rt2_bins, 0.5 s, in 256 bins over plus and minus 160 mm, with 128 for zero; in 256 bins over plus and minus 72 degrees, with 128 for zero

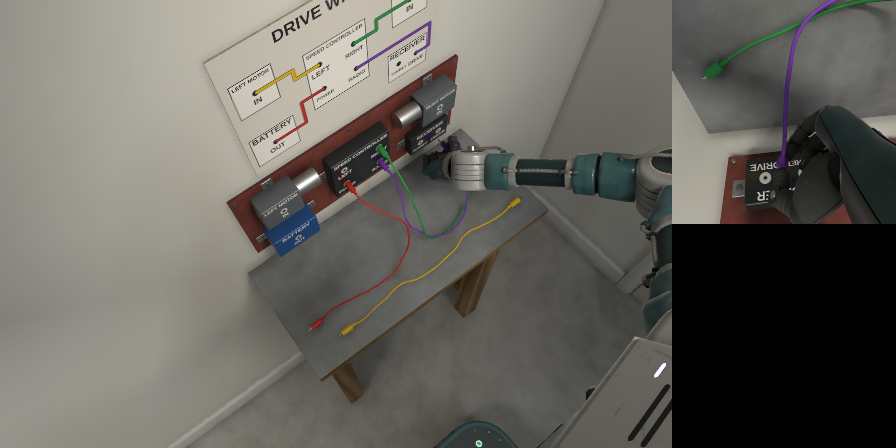R 647 -383 121, 78 -58 -24, 1 41 -91, 2, tips 18 34 106, 18 57 108, 7 44 64, -10 43 57, -22 41 52. Base. Camera 180 146 1112, 42 -19 -89, -60 -79 -12

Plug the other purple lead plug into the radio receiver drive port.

0 144 108 118 128 130 127 255 128 128 128 128 128 128 128 128 128 128 128 128 128 128 128 128 128 128
